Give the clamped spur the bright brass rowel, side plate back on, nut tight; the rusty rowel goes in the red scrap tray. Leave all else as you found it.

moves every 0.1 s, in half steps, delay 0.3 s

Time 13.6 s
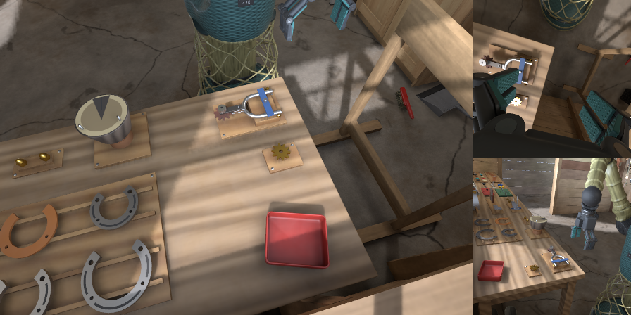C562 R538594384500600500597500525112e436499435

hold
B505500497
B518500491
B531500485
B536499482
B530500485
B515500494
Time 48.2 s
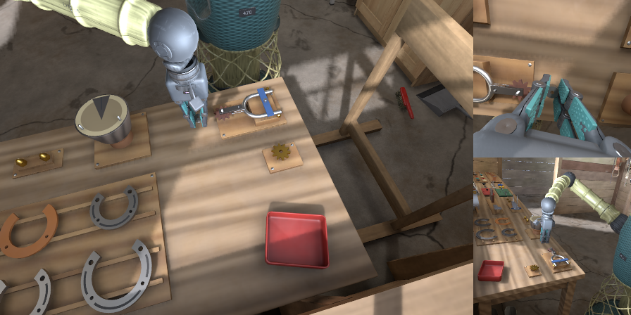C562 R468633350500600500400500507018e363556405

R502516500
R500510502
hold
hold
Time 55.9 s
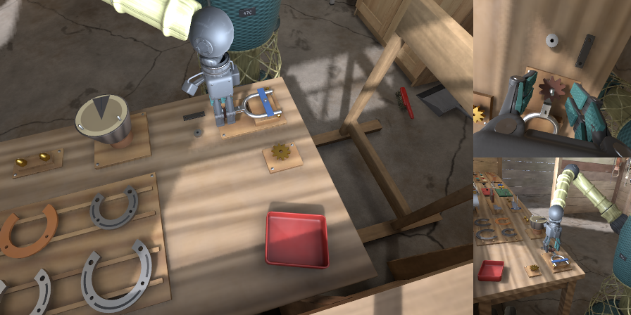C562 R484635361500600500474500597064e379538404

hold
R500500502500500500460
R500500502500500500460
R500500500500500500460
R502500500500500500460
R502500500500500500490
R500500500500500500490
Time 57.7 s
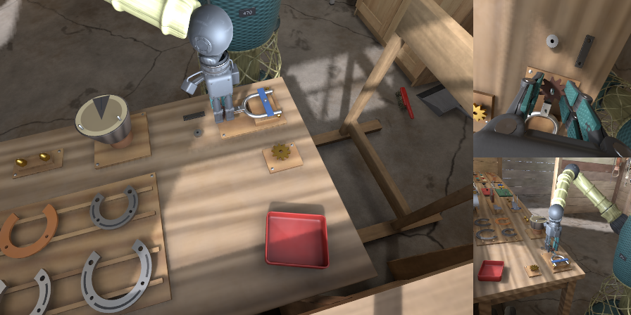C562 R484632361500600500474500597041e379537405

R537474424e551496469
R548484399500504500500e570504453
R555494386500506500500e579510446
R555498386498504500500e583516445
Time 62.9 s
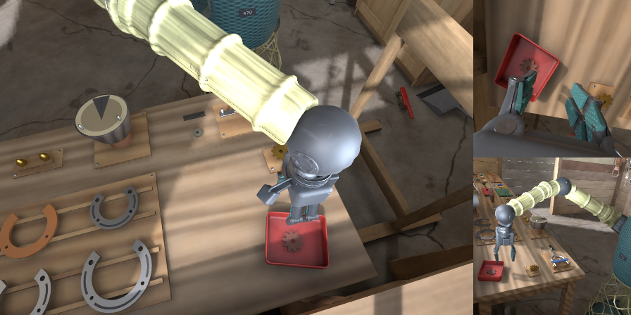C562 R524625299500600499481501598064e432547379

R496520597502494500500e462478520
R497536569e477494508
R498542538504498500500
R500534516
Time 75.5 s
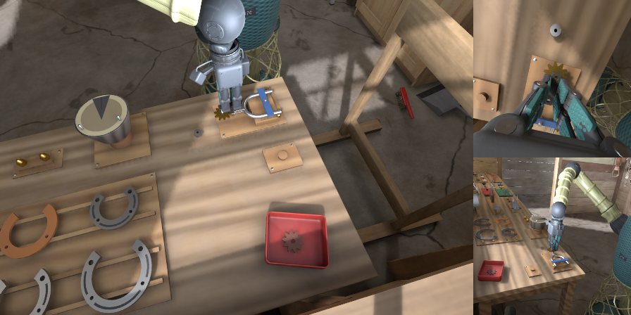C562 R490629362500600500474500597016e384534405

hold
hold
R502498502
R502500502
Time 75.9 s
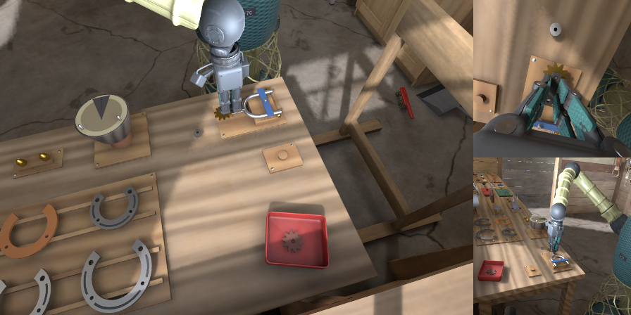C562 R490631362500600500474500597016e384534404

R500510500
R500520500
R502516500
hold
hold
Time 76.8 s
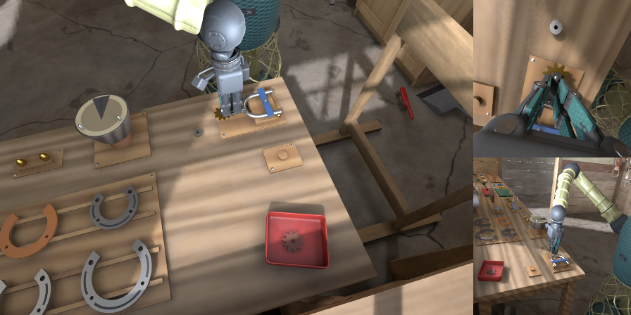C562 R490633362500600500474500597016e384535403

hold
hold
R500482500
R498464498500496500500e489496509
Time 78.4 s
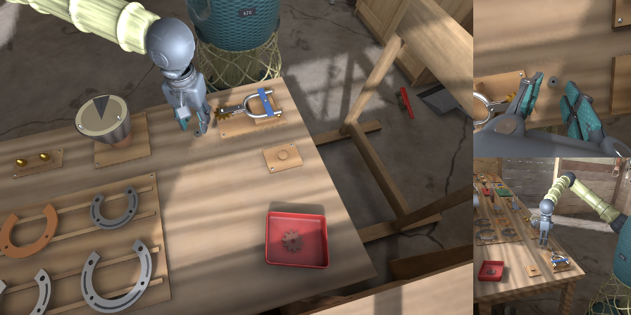C562 R467635350500600500401500511043e362556405

R502500502
hold
R500500500
hold
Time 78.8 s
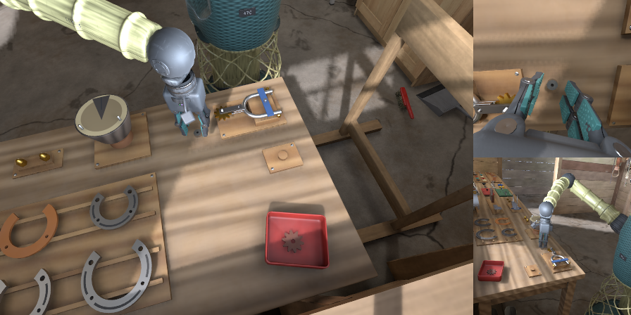C562 R467637350500600500400500509043e362557405

hold
R502516500
R502532500
R500534500
R500526500
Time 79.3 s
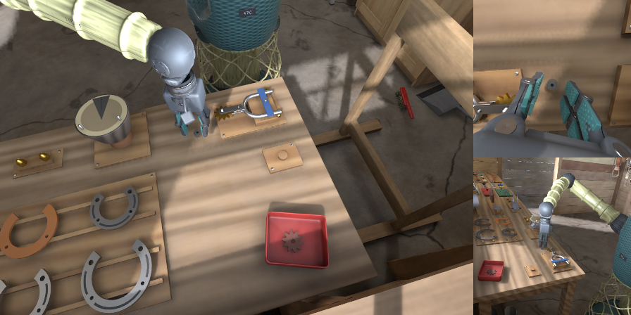C562 R467638350500600500400500509043e362557405

R502514500
hold
hold
hold
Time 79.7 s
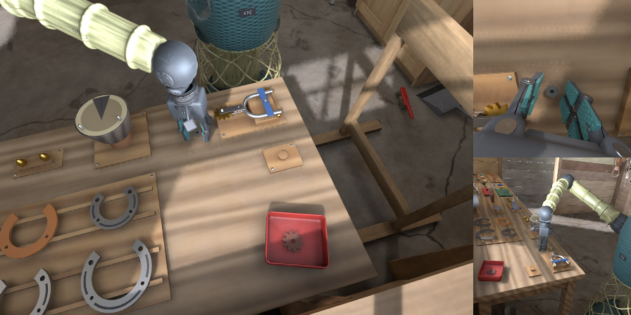C562 R467644350500600500400500509043e363559403

R500500502500500500460
R500500502500500500460
R500500500500500500460
R500498500500500500473
hold
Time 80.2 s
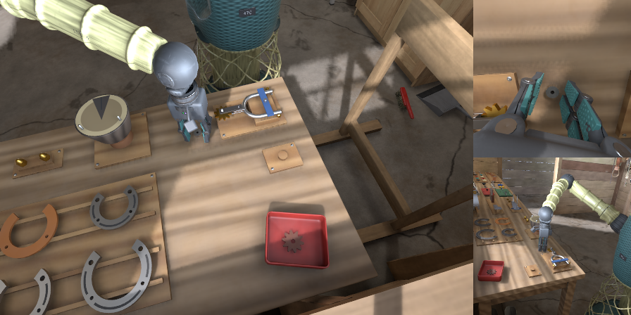C562 R467644350500600500400500509027e363559403

hold
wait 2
R502486500e498502500
R502468502500494500500e497494506
R506442503500474500500e499486510
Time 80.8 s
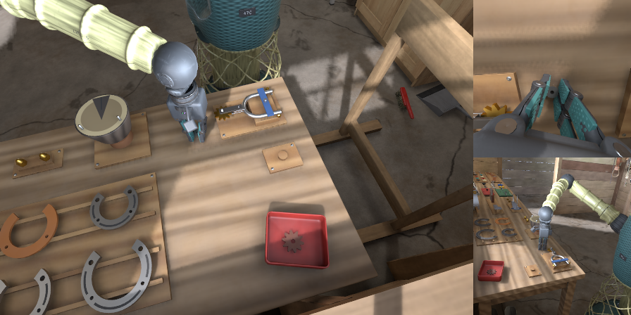C562 R467644350500600500400500509018e362559404

R513422509500452500500e501482510
R528424517500440500500e510482501
R541440526500436502500e519482492
R556468535500436502500
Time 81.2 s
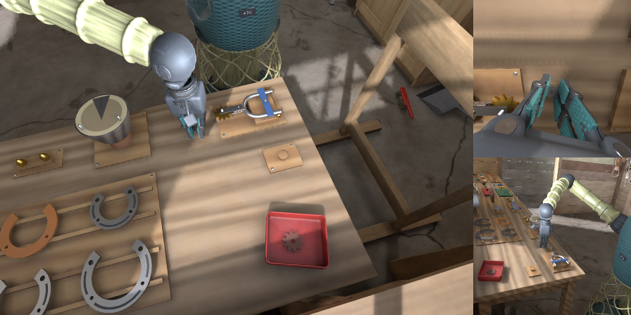C562 R467635350500600500400500495018e362556405

R564490540500438500500
R556506533500452500500
R541514524500470500500
R521514512500486498500
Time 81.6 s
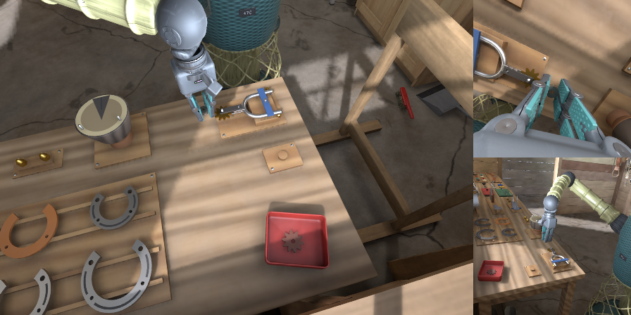C562 R477624356500600500414500450018e368553402

R506510503
hold
hold
hold
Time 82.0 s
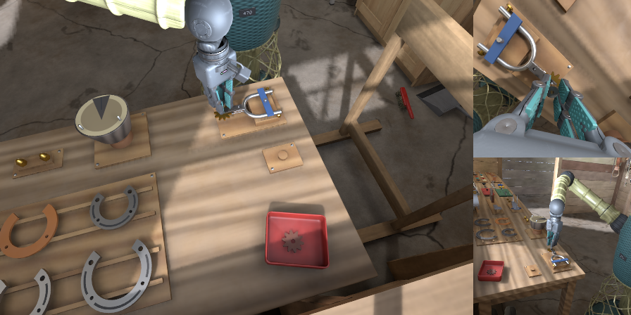C562 R485627360500600500425500433018e372552399

R502508502
R500516502
R500518500e499512494
R500514500
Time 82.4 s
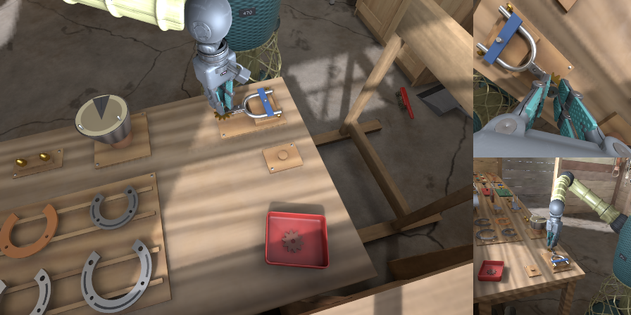C562 R485627360500600500425500434018e372553399

hold
hold
R500502500500544500500
R500502500500588500500e509478507
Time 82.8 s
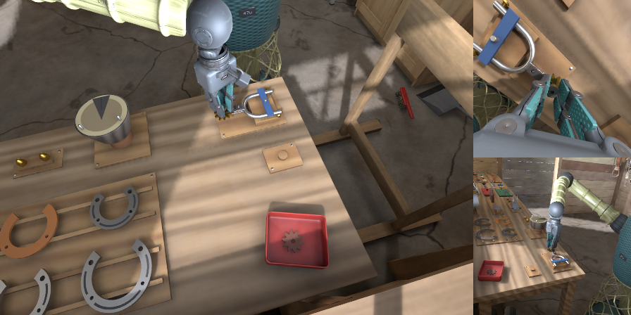C562 R484631361500600500425500434018e372554399

R500502500500604500500
R500502500500606500500e511470511
R500502500500606500500
R500502500500606500500e513468513
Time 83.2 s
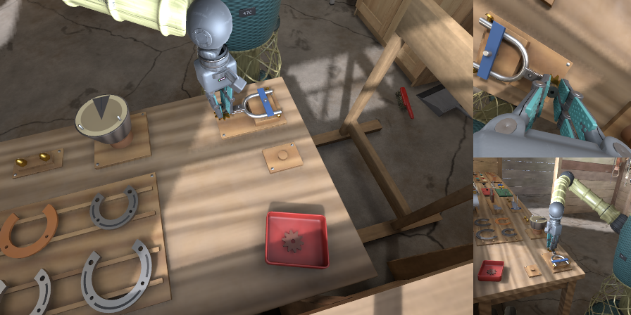C562 R484631361500600500405500470018e373550400

R500502500500604500500
R500502500500604500500e518464514
R500502500500606500500
R500502500500608500500e522460518
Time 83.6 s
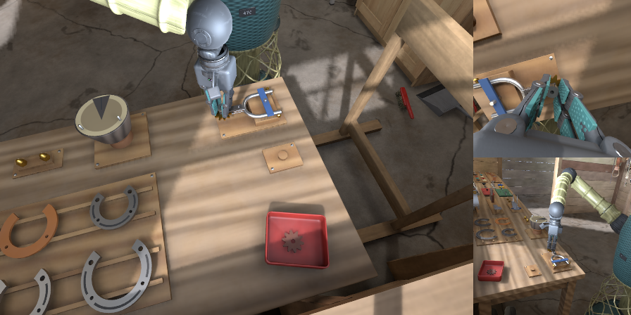C562 R484631361500600500412500547018e376543403

R500502500500610500500
R500502500500610500500e528456519
R500502500502610500500
R500502500502610500500e534452523
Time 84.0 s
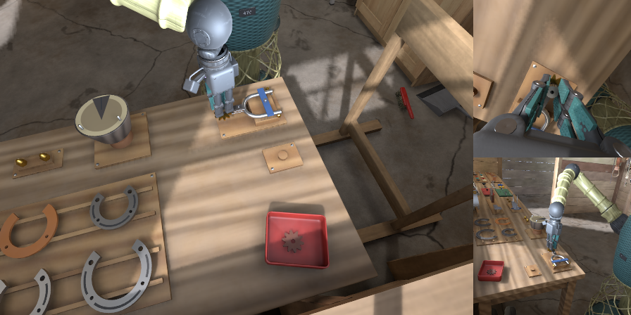C562 R484631361500600500473500596018e380534407

R500502500500612502500
R500502500500614502500e547446527
R500502500500614500500
R500502500500614500500e560442532
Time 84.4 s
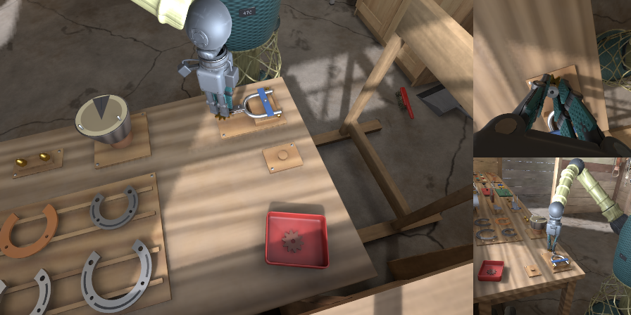C562 R484631360501600500553500585018e388523413

R500502500502616502500
R500502500502616502500e574442537
R502502500500616502500
R500502500500614502500e587446541
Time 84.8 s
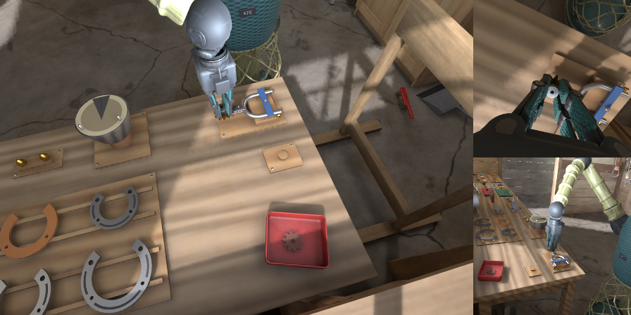C562 R484631360501600500599499514018e400510420

R502502500500616502500
R500502500500616502500e599454540
R500502502500614502500
R502502500500614502500e605468540
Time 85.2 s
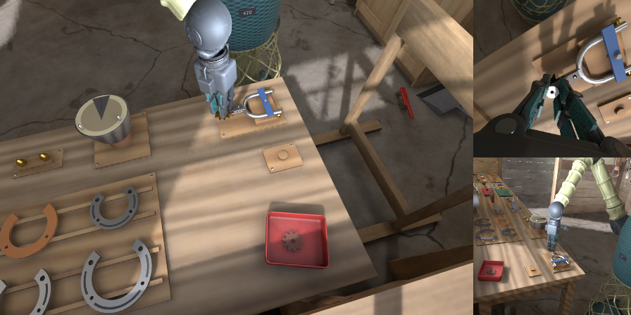C562 R484631360501600500574500433018e418499429

R502502500502614502500
R502502500502614502500
R502504500500616502500e612486537
R502504500500616502500
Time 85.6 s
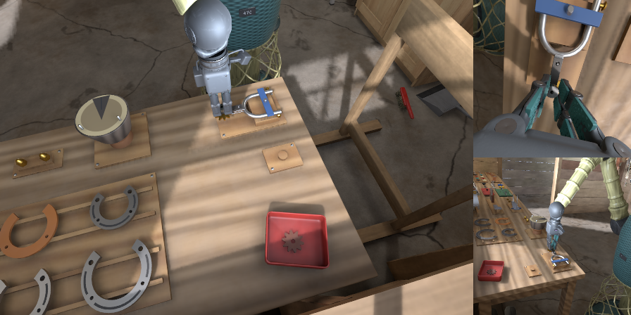C562 R484631360501600500496500400018e439492437

R502504500500610502500
R502502500500572502500e574502521
R502502500500526502516
hold
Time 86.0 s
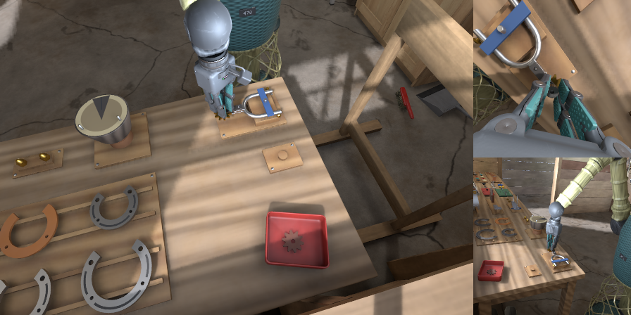C562 R484631360501600500421501438018e462490445

hold
R502500502
hold
R500500500500500500500
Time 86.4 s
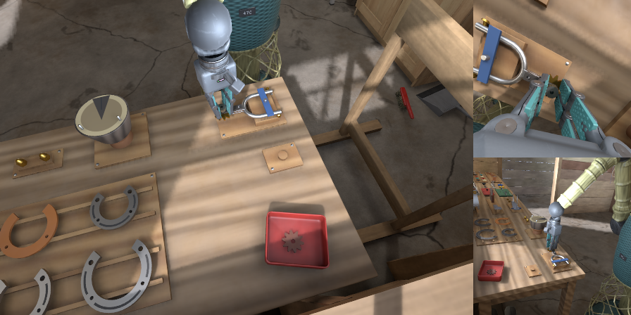C562 R484631360500600500410500457034e466490446

hold
hold
hold
hold
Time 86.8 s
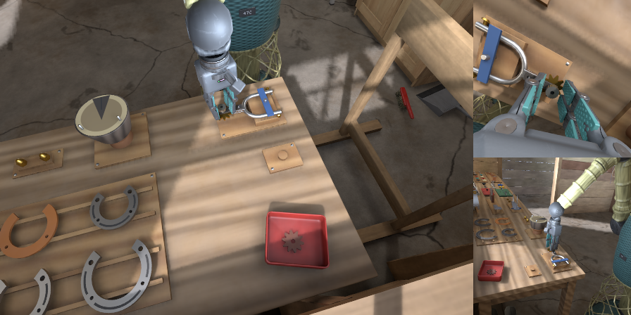C562 R484631360500600500410500457034e466490446

R500500502500452500500
R500500502500402500500e409498471
R498500500500386500500
R498500498500386500500e390510463
R502500500500386500500
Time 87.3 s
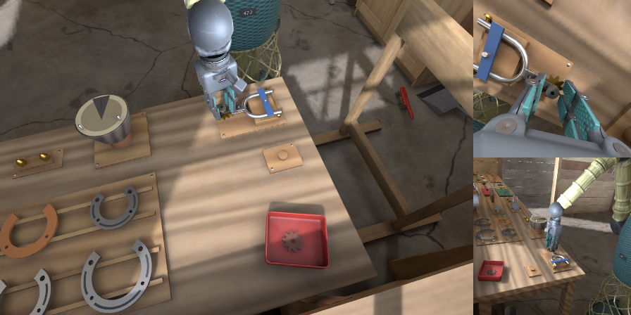C562 R484631361500600500423500436034e457490443

R500500500500386500500e391524461
R500498500500384500500
R502498502502384500500e397538456
R502500502502386500500
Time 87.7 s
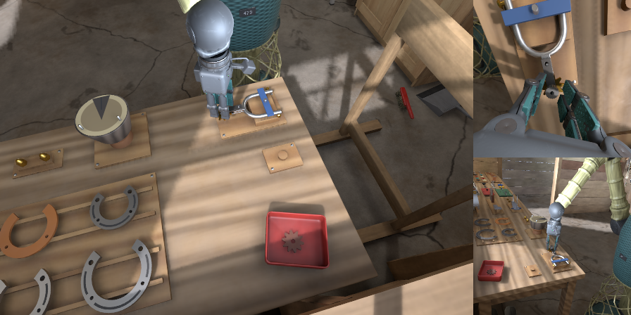C562 R484631360500600500500500400034e433493435

R500500500500388498500e405548457
R500500500500386498500
R500500500500386500500e417558458
R502500500500386500500
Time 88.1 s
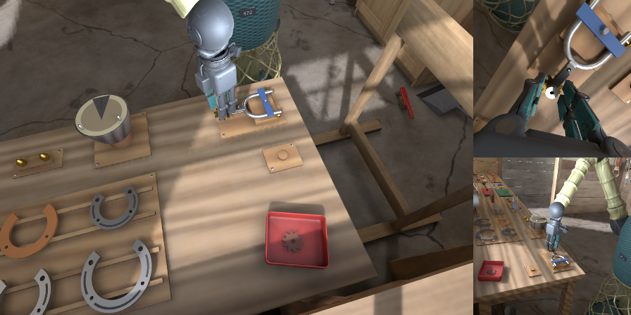C562 R484631361500600500577500437034e412502426

R500500500500386500500e432560461
R500500500500384500500
R500500500500386500500e446560465
R502500500500388500500
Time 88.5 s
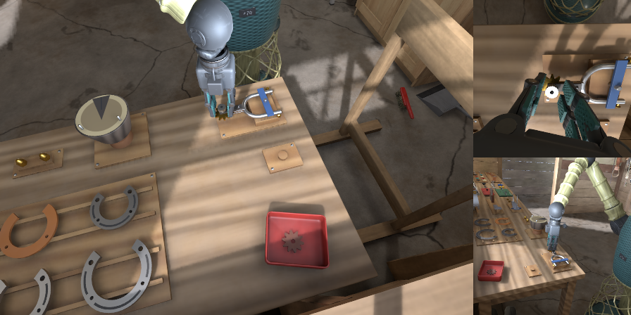C562 R484631360500600500598500518034e395515417

R500500502500390500500e459554472
R502500502500390500500
R502502500500392500500e467550475
R502500500500392500500
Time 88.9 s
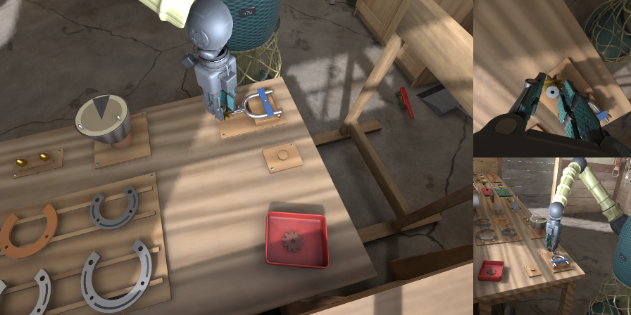C562 R484631360500600500550500587034e385527410

R500500500500390500500e474548479
R500500502500392500500
R500502502500394500500e480542482
R500500500500394500500
